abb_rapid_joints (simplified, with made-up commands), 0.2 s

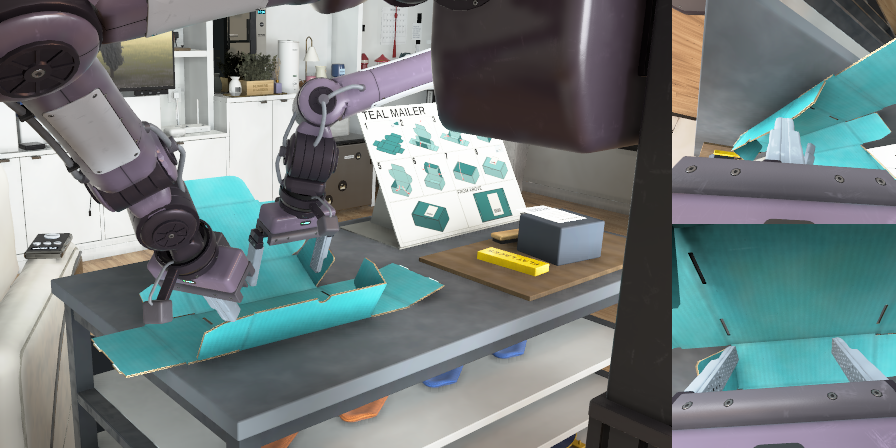R joints 69 11 -97 72 -62 -34 150, 542 -9 60, 34 -3 -94, 8 100 0, 110. L joints 30 77 -71 116 -25 -2 47, 388 193 91, 29 -57 -77, 89 45 0, 0. Torso joints 828. Base. Camera -388 679 462, 73 -62 -27, -64 -77 2
T_ROB_R: MoveAbsJ [68.6,11.2,-97.4,72.1,-62.1,-34.1,150.1], v10, fine, tool0;
T_ROB_R: g_MoveTo 109.7;
T_ROB_L: MoveAbsJ [30.2,77.2,-71.1,116.0,-25.3,-1.6,46.8], v10, fine, tool0;
T_ROB_L: g_MoveTo 0.0;
Set_torso [828.4];
Set_base [0.0,0.0,0.0];

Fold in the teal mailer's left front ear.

T_ROB_R: MoveAbsJ [68.1,11.3,-97.8,71.7,-60.8,-34.2,149.3], v40, fine, tool0;
T_ROB_L: MoveAbsJ [29.4,77.6,-71.7,115.1,-24.3,0.4,44.5], v50, fine, tool0;
T_ROB_L: g_MoveTo 0.1;
Set_base [-0.1,0.1,0.0];
